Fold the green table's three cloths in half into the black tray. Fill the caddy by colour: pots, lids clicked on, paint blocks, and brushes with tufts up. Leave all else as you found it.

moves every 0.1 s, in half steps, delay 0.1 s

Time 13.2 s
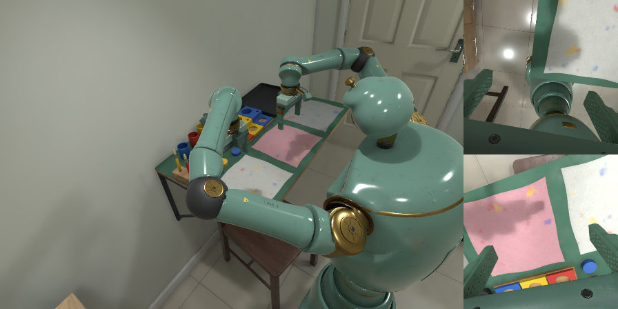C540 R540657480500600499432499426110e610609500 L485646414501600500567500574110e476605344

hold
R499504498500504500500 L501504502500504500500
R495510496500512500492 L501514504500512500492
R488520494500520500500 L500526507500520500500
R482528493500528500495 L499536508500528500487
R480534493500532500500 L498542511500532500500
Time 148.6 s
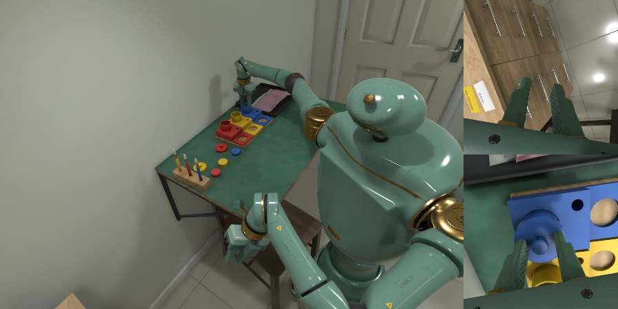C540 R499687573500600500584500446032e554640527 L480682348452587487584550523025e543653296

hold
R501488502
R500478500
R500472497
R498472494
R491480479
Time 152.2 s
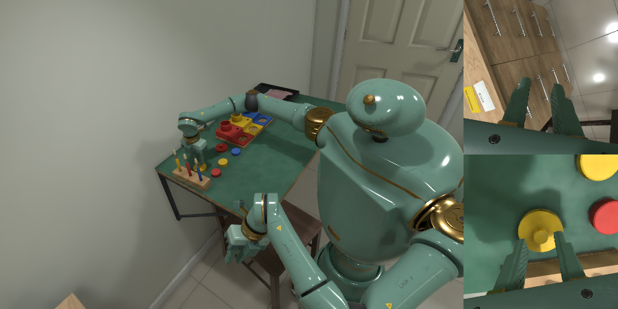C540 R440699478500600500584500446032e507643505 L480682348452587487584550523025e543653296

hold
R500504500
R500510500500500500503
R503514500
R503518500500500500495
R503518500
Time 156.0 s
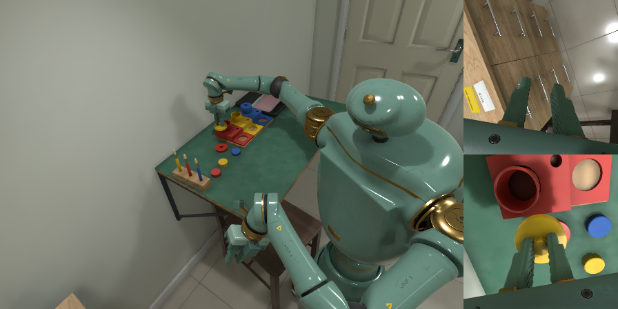C540 R468681527500600500584500446017e539640524 L480682348452587487584550523025e543653296

R546500583e538506511
R546502580
R544502574
R537504565
R531506554
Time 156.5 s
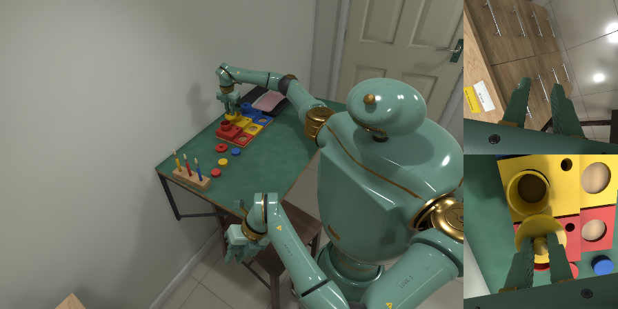C540 R479681546500600500584500446017e547640526 L480681348452587487584550523025e543653296

R523508540
R517510529
R512508519
R508506511
R504504505
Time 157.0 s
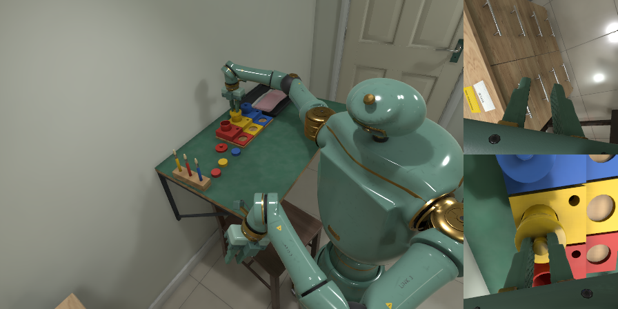C540 R485684555500600500584500446017e550640527 L480682348452587487584550523025e543653296

hold
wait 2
R500500500
R501502502
R501504502
R502504499
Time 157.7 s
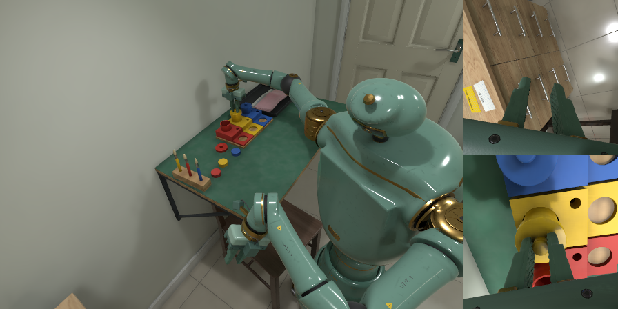C540 R485684555500600500584500446017e550640527 L480682348452587487584550523025e543653296

R502506499
R500506500
R500506500
hold
hold
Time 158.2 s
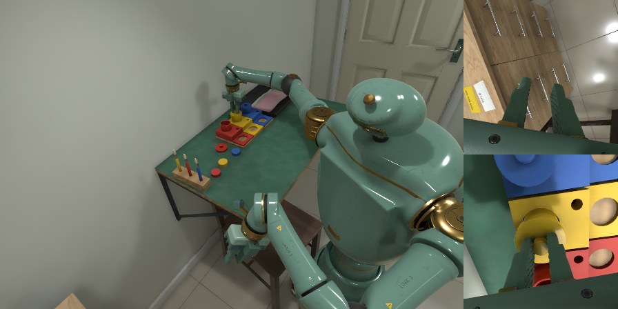C540 R484686555500600500584500446017e550641527 L480682348452587487584550523025e543653296

hold
R503504500
R501506502
R500506500
R500508500
R500510500
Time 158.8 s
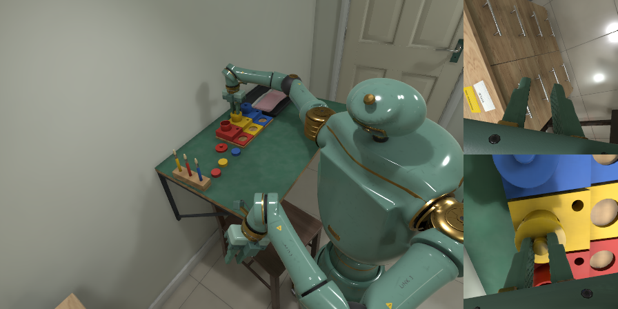C540 R485687555500600501584500446017e551641527 L480681348452587487584550523025e543653296

R500514500
R500516500
R500516500
hold
hold
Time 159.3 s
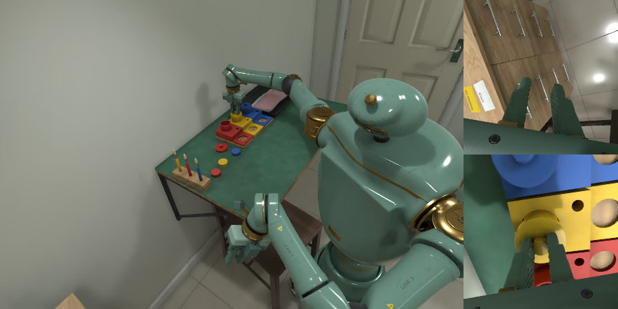C540 R485687555500600501584501446017e551641527 L480682348452587487584550523025e543653296

R500510500
R500502500
R500494500
R500488500e497504500
R502482499
R502482499
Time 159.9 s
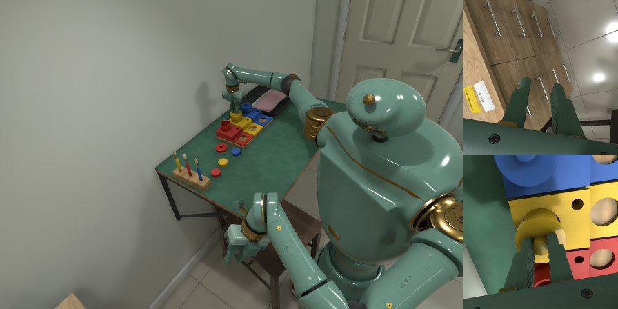C540 R484685555500600500584500446017e550641527 L480681348452587487584550523025e543653296

R502484499
R500486500
hold
hold
R503498500
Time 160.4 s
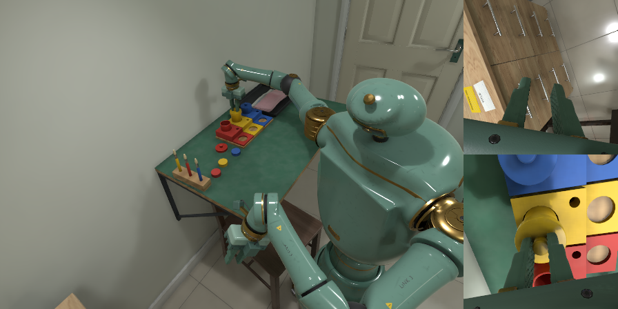C540 R484683555500600500584500446017e550640527 L480681348452587487584550523025e543653296

hold
hold
R500504500
R500510500
R500514500
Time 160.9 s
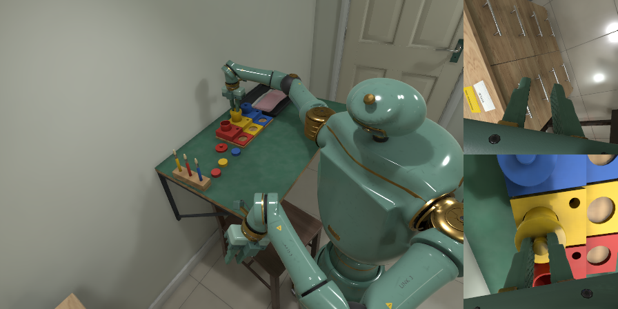C540 R485684555500600500584500446017e550640527 L480681348452587487584550523025e543653296

R502514499
R502512499
R500510500
R500508500
hold
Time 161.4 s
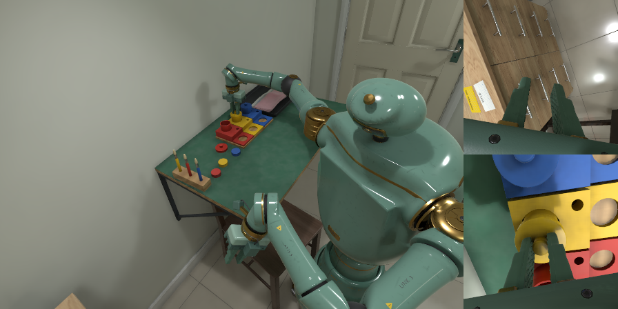C540 R484687555500600500584500446017e550641527 L480681348452587487584550523025e543653296

R503500500
hold
hold
R500500500500500500515
R500498500
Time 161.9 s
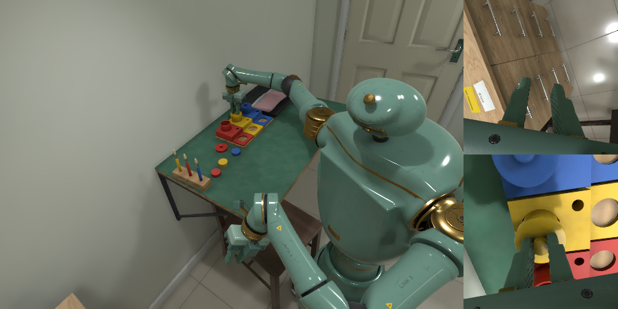C540 R484687555500600500584500446025e551641527 L480682348452587487584550523025e543653296

hold
hold
hold
R502488499
R502478499
R502474499
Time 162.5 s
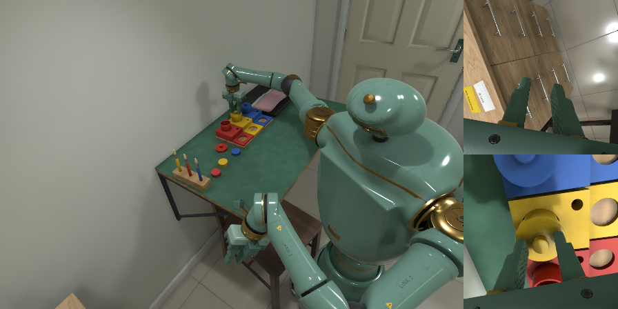C540 R485686555500600500584500446032e551641527 L480682348452587487584550523025e543653296

R499476496
R494484479
R488492461
R478496439
R473498422
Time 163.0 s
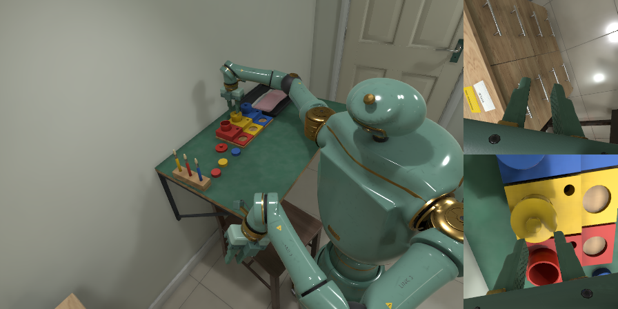C540 R482681547500600500584500446032e550640527 L480681348452587487584550523025e543653296

R470498415e480510497
R469498416e474510495
R469504426e471508495
R471512432
R469520436
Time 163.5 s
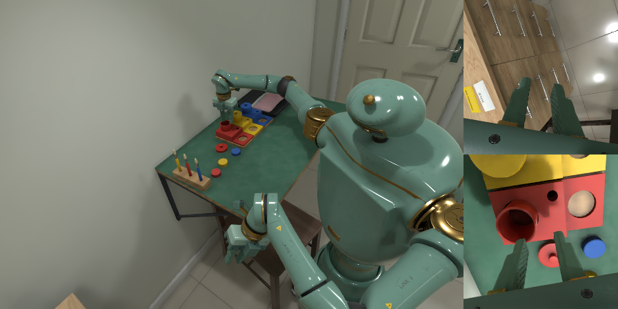C540 R473683526500600501584500446032e544642525 L480681348452587487584550523025e543653296

R470530437
R473536445
R477538457
R481534469
R487530477
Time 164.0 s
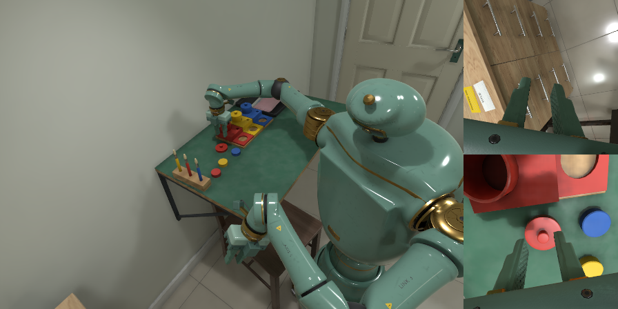C540 R465692513500600500584500446032e537642523 L480682348452587487584550523025e543653296

R491528484
R493526490
R496520495
R500514497
hold
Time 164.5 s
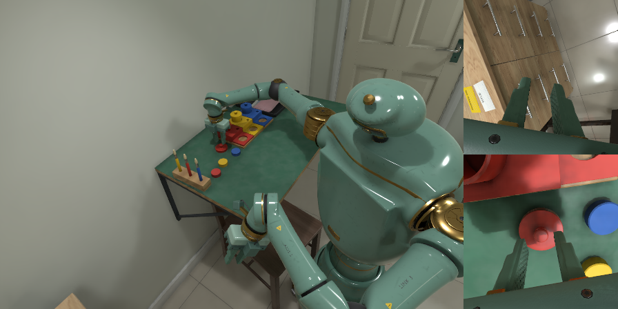C540 R464699510500600500584500446032e535642523 L480682348452587487584550523025e543653296

R500500500
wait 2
R502504499
R502508499500500500503
R501514502
R501520502500498500496
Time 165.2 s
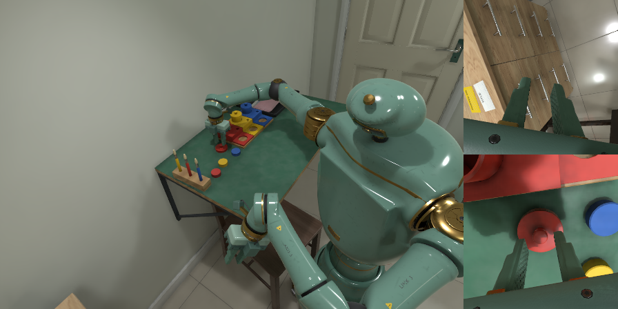C540 R464700510500600500584500446035e535642523 L480682348452587487584550523025e543653296

R501520502
R500516500500500500500
R502512499
R502510499
hold
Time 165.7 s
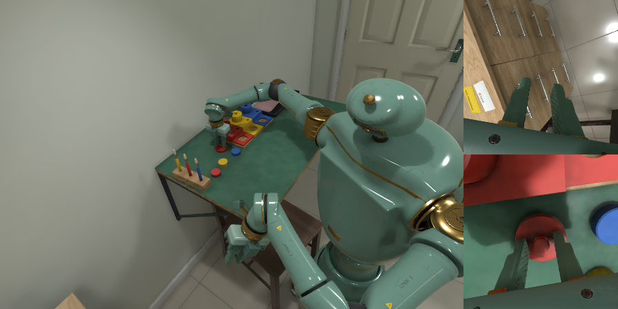C540 R464705510500600500584500446031e535642523 L480682348452587487584550523025e543653296

hold
R501500502500500500489
hold
hold
hold
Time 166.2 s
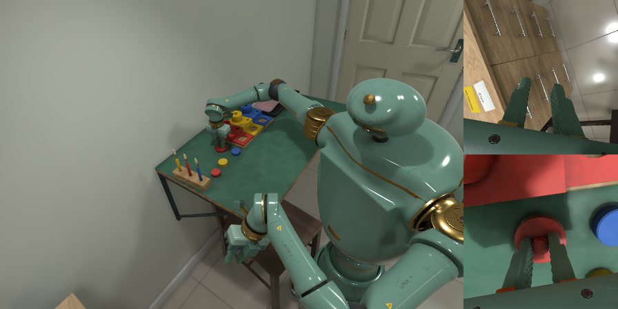C540 R464705510500600500584500446020e535642523 L480682348452587487584550523025e543653296

R500500500500500500481
hold
hold
hold
R501492502
R501480502
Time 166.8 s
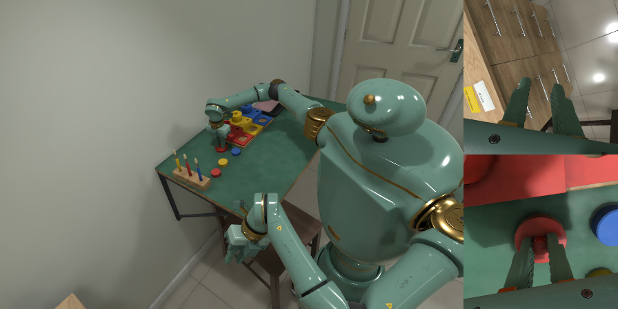C540 R464705510500600500584500446017e535642523 L480682348452587487584550523025e543653296

R503466500
R501458502
R502456503
R502454506
R503452510
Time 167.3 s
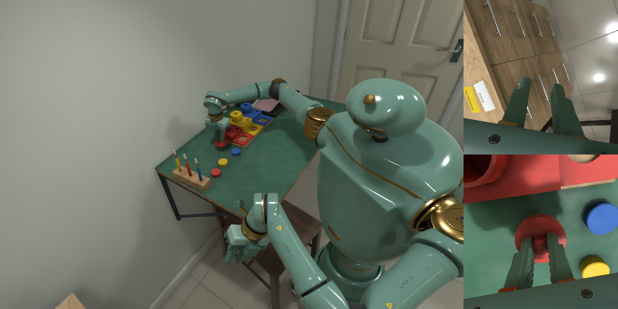C540 R464694511500600500585500447017e535642523 L480682348452587487584550523025e543653296

R505450516
R505452524
R507458532
R509472541
R512484546
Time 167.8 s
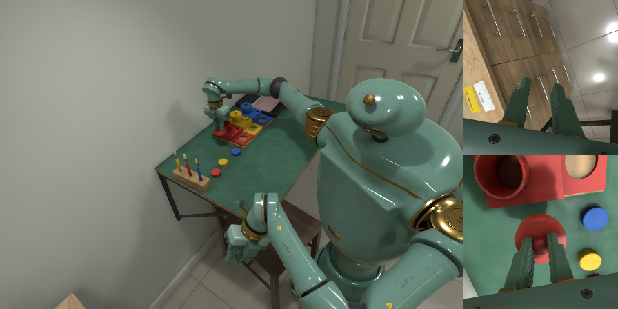C540 R465682519500600500585500447017e537640523 L480682348452587487584550523025e543653296

R514492552e512506506
R515496559e514508505
R514498555
R512500546
R511506534
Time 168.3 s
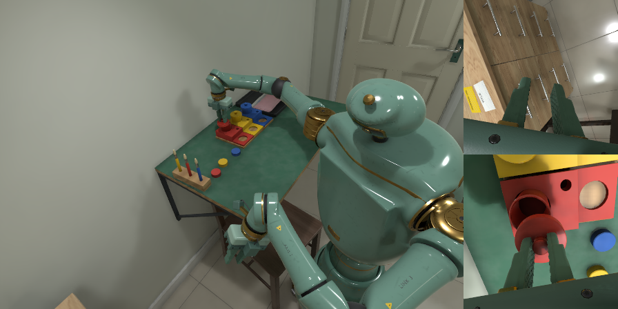C540 R469681531500600500585500447017e539641524 L480681348452587487584550523025e543653296

R507510525
R505510516
R504508509
R504504505
R501500502
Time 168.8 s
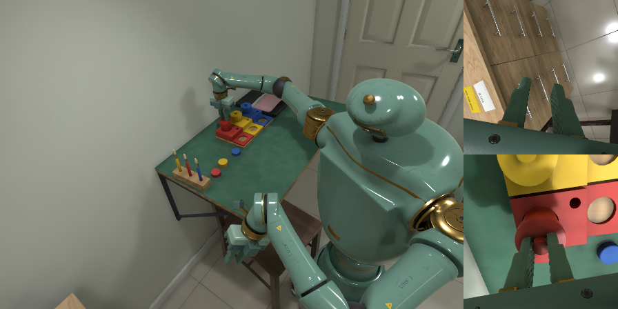C540 R471684537500600500585500447017e541641525 L480682348452587487584550523025e543653296

hold
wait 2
R500500497
R500502497
R500504500
R501506502
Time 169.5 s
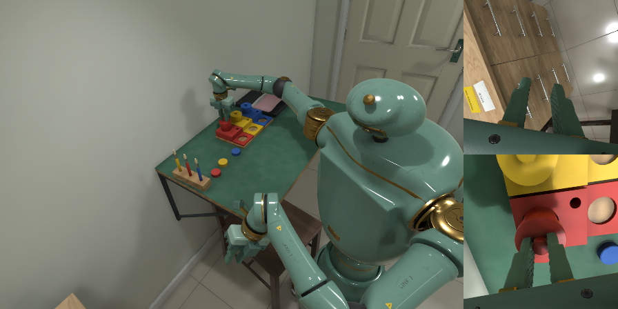C540 R470685537500600500585500447017e541641525 L480682348452587487584550523025e543653296

R500506500
R502506499
R502506499
hold
hold
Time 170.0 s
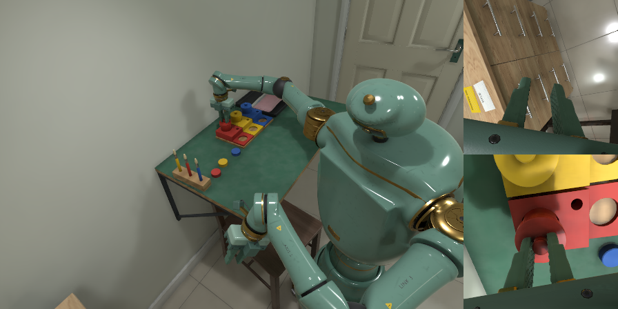C540 R470686537500600500585500447017e541642525 L480682348452587487584550523025e543653296

hold
R500502500
R500506500
R500508500
R502508499
R502510499
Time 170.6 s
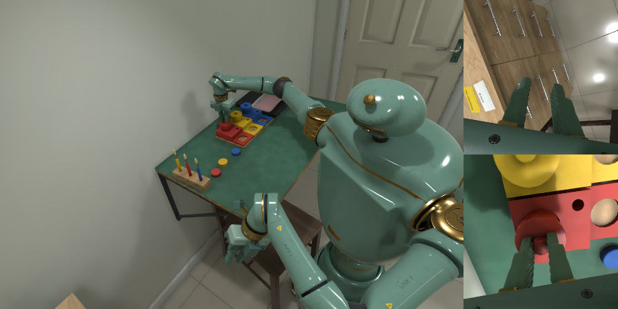C540 R470687537500600501585500447017e541642525 L480681348452587487584550523025e543653296

R501514502
R500514500
R500516500
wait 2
R500510500
R500502500
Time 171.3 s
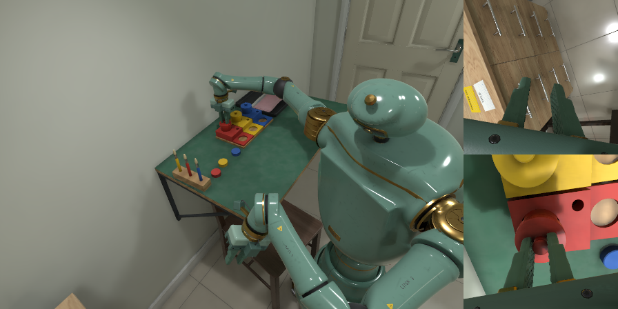C540 R470687537500600501584501446017e541642525 L480682348452587487584550523025e543653296

R500494500
R500488500
R502482499
R503480500
R501484502
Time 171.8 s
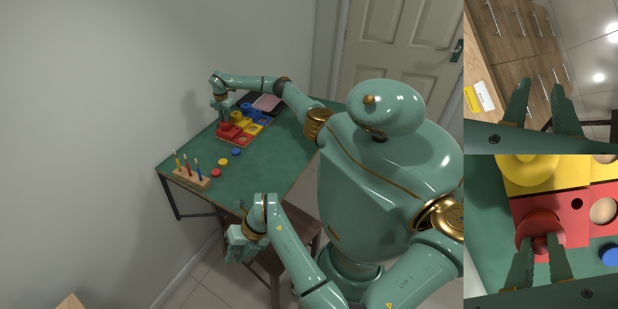C540 R470685537500600500584500447017e541641525 L480681348452587487584550523025e543653296

R500488500
R502492499
R502496499
hold
hold
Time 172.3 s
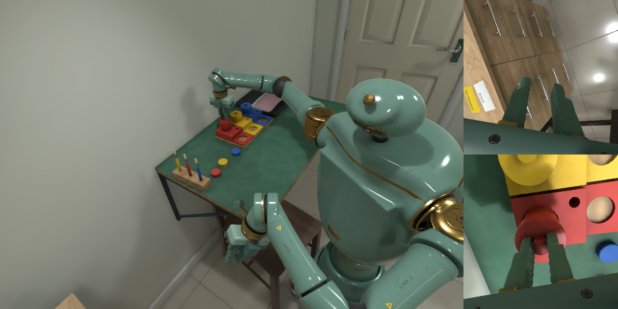C540 R470683537500600500584500447017e540641525 L480681348452587487584550523025e543653296

R500504500
R500508500
R502512499
R503516500
R500514500
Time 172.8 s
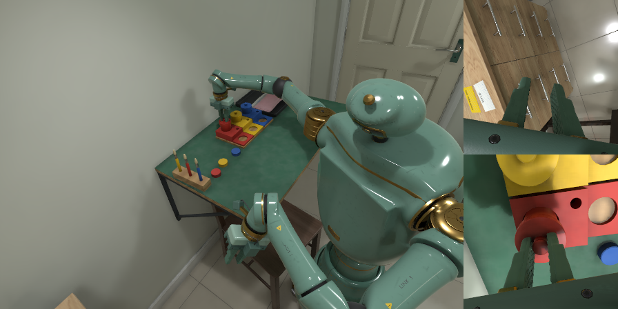C540 R470685537500600500585500447017e541641525 L480682348452587487584550523025e543653296

R500510500
R502506499
R503504500
hold
hold
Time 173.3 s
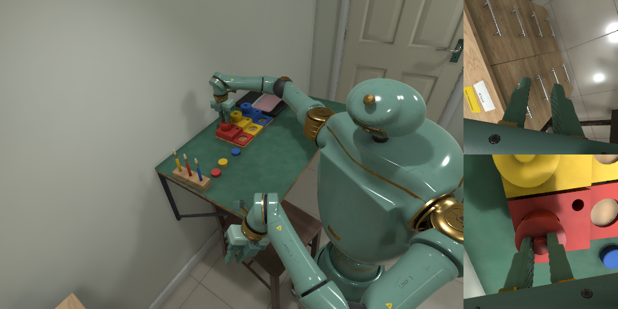C540 R470687537500600500585500447017e541641525 L480681348452587487584550523025e543653296

hold
R500500500500500500514
R500498500500500500515
hold
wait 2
R502488499
